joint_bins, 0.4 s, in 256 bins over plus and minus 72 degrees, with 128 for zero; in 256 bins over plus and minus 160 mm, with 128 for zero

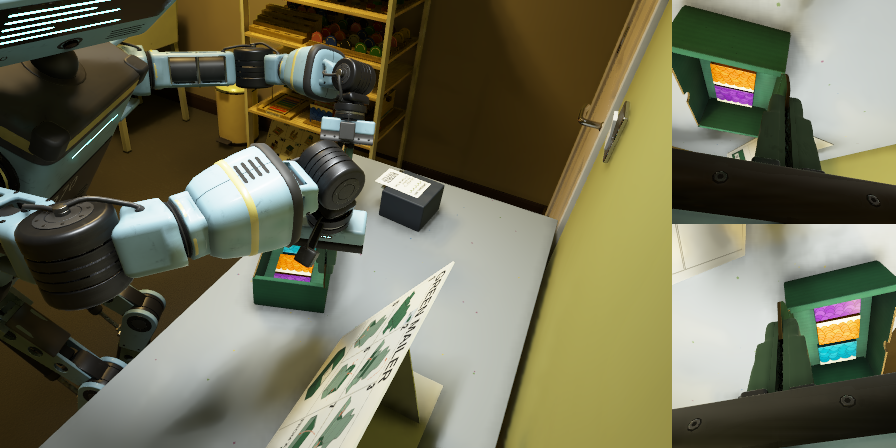R joints 136 30 -99 71 -68 84 -49, 624 -169 159, 0 22 -98, -100 1 0, 2. L joints 118 31 -73 71 -75 83 -49, 628 124 146, 0 -51 -86, 100 0 0, 2. Torso joints 339. Base. Camera 659 -756 705, -3 79 -62, 99 10 7

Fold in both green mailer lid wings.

131 132 126 140 125 122 158 0 128 137 126 150 119 115 163 0 128 128 128 128
